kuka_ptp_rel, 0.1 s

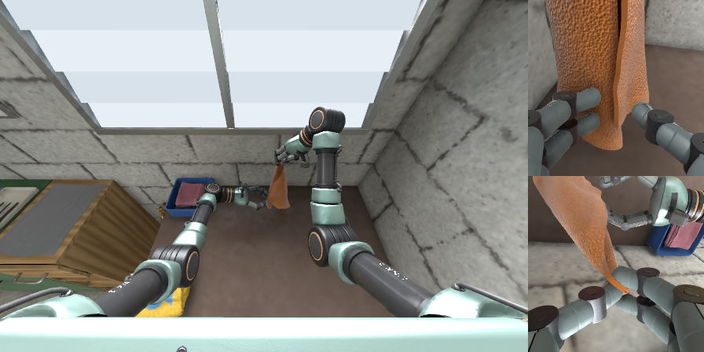R joints 36 -12 94 15 -112 -91, 597 -65 385, 23 43 -87, -30 88 36, 0, tips 0 -3 141, 12 5 144, -12 5 144. L joints 26 -3 47 70 -75 -12, 568 -5 176, 14 -93 -35, -99 -15 0, 26, tips 0 22 146, 12 -21 146, -12 -21 147. Torso joints 941. Base. Head 0 50. Camera 132 1 858, 64 0 -77, 0 -100 0

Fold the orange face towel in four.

L: PTP_REL {A1 -0.15, A2 -0.51, A3 0.10, A4 -0.40, A5 0.33, A6 0.08}
L: GRIP(25.9)
